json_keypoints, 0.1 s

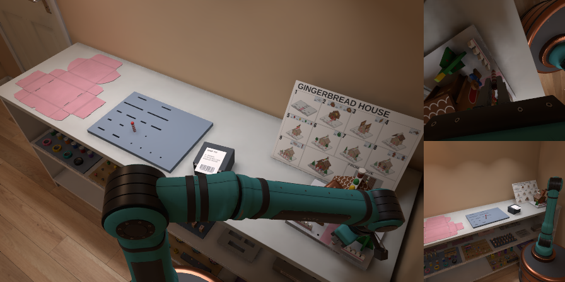R 302 -473 67, 16 21 -96, -78 63 0, 12. Camera -227 -277 959, 66 21 -72, 25 -97 -5
{"arm": {"points": [281.9, -497.1, 183.0, 313.9, -482.6, 67.2, 289.1, -462.5, 67.2]}}

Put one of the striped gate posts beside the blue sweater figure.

{"arm": {"points": [282.7, -496.6, 175.7, 310.2, -478.4, 59.9, 294.4, -465.6, 59.9]}}
